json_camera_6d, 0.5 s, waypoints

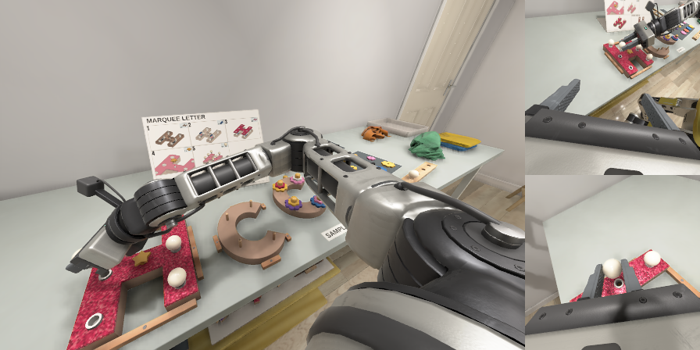R -330 150 327, -82 52 24, -8 -52 85, 31. L -449 204 13, 23 6 97, 96 14 -24, 110. Base. Head -44 32. Camera 402, 0 -85 -52
{"right": {"position": [-0.330, 0.150, 0.327], "rotation": [-0.563, -0.681, -0.468, -0.078, -0.520, 0.851], "gripper": 0.031}, "left": {"position": [-0.449, 0.204, 0.013], "rotation": [0.153, -0.988, 0.021, 0.961, 0.144, -0.236], "gripper": 0.110}, "base": [0.000, 0.000, 0.000], "head": [-0.770, 0.550]}

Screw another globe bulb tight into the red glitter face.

{"right": {"position": [-0.322, 0.171, 0.342], "rotation": [-0.562, -0.681, -0.469, -0.078, -0.521, 0.850], "gripper": 0.028}, "left": {"position": [-0.449, 0.204, 0.013], "rotation": [0.153, -0.988, 0.021, 0.961, 0.144, -0.236], "gripper": 0.110}, "base": [0.000, 0.000, 0.000], "head": [-0.772, 0.550]}
